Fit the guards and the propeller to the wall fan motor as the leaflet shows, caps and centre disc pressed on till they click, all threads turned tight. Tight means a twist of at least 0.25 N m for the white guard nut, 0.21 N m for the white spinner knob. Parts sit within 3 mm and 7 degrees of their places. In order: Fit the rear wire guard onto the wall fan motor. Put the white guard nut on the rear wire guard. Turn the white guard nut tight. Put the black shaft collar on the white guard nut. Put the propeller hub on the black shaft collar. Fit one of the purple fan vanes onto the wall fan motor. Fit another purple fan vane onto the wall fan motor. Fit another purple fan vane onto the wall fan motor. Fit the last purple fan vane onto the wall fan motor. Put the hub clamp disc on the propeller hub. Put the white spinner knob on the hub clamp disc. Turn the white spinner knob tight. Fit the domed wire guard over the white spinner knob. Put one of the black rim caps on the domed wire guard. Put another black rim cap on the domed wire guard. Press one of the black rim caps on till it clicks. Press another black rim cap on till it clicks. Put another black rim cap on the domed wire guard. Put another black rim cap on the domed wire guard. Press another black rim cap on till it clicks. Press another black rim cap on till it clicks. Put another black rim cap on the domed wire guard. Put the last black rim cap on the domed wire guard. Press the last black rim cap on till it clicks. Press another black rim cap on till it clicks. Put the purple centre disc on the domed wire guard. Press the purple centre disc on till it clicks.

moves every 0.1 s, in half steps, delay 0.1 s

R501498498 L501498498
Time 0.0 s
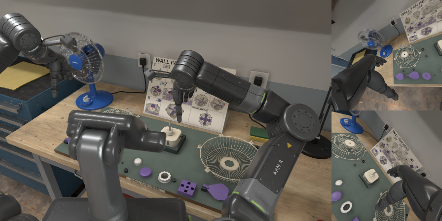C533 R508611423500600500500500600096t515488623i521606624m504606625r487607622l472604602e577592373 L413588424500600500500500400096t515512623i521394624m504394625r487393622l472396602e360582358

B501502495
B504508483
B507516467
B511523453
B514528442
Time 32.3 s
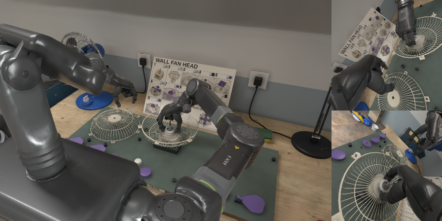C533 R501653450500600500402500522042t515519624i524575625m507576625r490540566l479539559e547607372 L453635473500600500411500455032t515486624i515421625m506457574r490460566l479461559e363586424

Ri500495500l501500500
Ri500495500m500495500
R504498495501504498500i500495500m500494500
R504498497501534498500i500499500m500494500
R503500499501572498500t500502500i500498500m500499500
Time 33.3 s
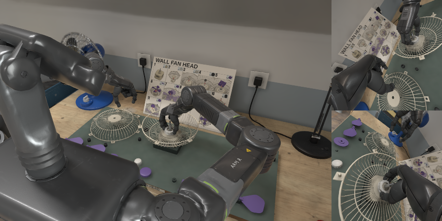C533 R500653450500600500434500575036t515520624i525570626m506571625r490540563l479539557e555605366 L453635473500600500411500455032t515486624i515421625m506457574r490460566l479461559e363586424

R504498497500578500500
R504498497500582500500r500500497
R504498497501584498500r500500497l500500498
R503498495501592498500
R503498495500600500500
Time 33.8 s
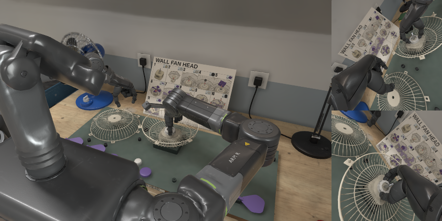C533 R500653450500600500505500600035t516520624i524570626m506570626r491540559l479539554e555599366 L453635473500600500411500455032t515486624i515421625m506457574r490460566l479461559e363586424

R502498496500604500500t499512498i499491498m500492497r499501498l500501498
R502498496500606500500t499514497e425502550
R502498496500604500500
R500498496501602498500i498491498r500502499l500501499
R501498494499602497500t501512498i498493498m500493498e406504539
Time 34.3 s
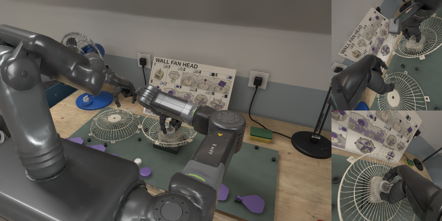C533 R501653450499600500585500552035t514520624i525569626m506570625r490541557l479540551e538601378 L453635473500600500411500455032t515486624i515421625m506457574r490460566l479461559e363586424

R501498494498592499500t501509499i499494499m500495499r500501500e411490533
R499496493500556500500t500503500i500498500m500498500r500499500
R498496495500506500500t500499500i501500500m500501500l500499501
R500498496500452500500t500498500i500501500r500499500
R501498498500414500500t500497500i500501500m500501500e576484472
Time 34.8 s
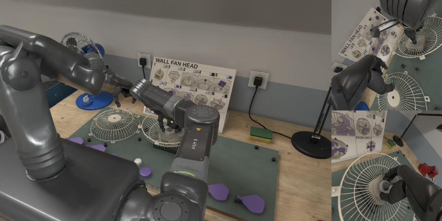C533 R501653450500600500599500517038t515518624i525571626m507572626r490541556l478540551e525600384 L453635473500600500411500455032t515486624i515421625m506457574r490460566l479461559e363586424

R501498498499400502500t500497500i499502500m500502500
R501498498499398502500t500495500i500507500m500507500r500499502l501500501
R501500498500396500500t500497500i499507499e583490453
R501498498500396500500t500499500r500500506l501499505
R499496497499396502500t500501500r500500504l500499504
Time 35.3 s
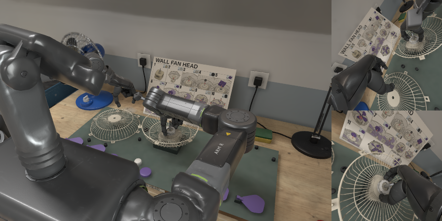C533 R501653450501600499552500586050t515513624i524577626m507578626r490540558l479540553e543597375 L453635473500600500411500455032t515486624i515421625m506457574r490460566l479461559e363586424

R500498496501398503500t500502500e558502454
R500496496501406503500r500500502l500500502e542494465
R501496498501416503500r500500502
R500496500501420503500r500500502l501500502
R501498498501422503500r500500502
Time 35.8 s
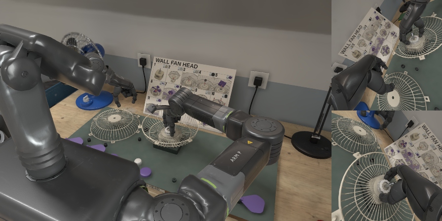C533 R500653449501600499468501595049t515515624i524579625m507579626r490540563l478539557e556597365 L453635473500600500411500455032t515486624i515421625m506457574r490460566l479461559e363586424

R503498499501424503500t500502500i500499500m500497499r500500502l500500502
R501498498499424502500t500503499m500498499l500500501
R499496497500420500500t500507499i500497500m500496499r500501500l500500499e462542528
R499498497500416500500t501500500i500500501m499500500r500500501l500500501
R502500496500410500500t500504500i500498500m500498500r499500500l501500500
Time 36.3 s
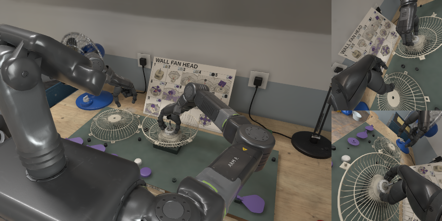C533 R500653450500600499412501548043t515519624i524577625m507576625r490540565l479539559e552605368 L453635473500600500411500455032t515486624i515421625m506457574r490460566l479461559e363586424

R499496497502414501500t500508499i499496499m500497499r500500497l501501498
R499498497500450500500t500514498i499493499m500493499r500500497
Ri499494499r500500497
Rt500513498i500495500m500494500r500500497l500500498
Rt500514498i500494500m500494499l500500498
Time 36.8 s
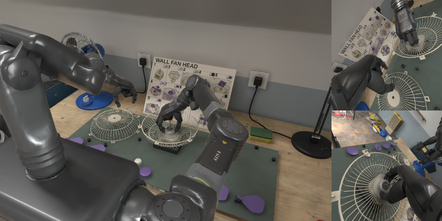C533 R500653450500600500400500502037t516521624i523573625m506573625r490540563l479540557e538607377 L453635473500600500411500455032t515486624i515421625m506457574r490460566l479461559e363586424

Rt500514497i500494499m500493498r500500497l500500498
Rr500500497l500501498
R499498497500512500500l500501498
R501498498500548500500e551504469
R501498498503580499500r500501498l500501498
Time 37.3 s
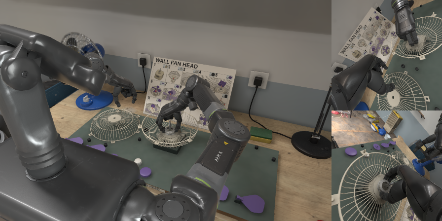C533 R500653450500600499401500511036t516521624i524572625m506572625r490540559l478541553e539607377 L453635473500600500411500455032t515486624i515421625m506457574r490460566l479461559e363586424

R502498496503590499500
R501498498502588501500
R501498498501584503500r500501499e535470473
R501498498501580503500
R501498498500578500500e511476492
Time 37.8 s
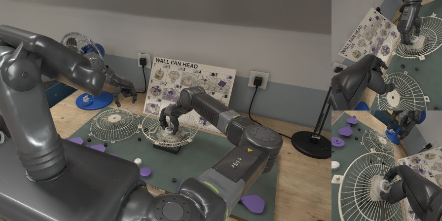C533 R500653450500600500439500579036t515522624i524572625m506573625r490541557l478542552e556604365 L453635472500600500411500455032t515486624i515421625m506457574r490460566l479461559e363586424

R501498498500580500500t502514497r499501499l500500499
R501498498500582500500
R503498499500588500500
R503498499500596500500
R503498499500602500500
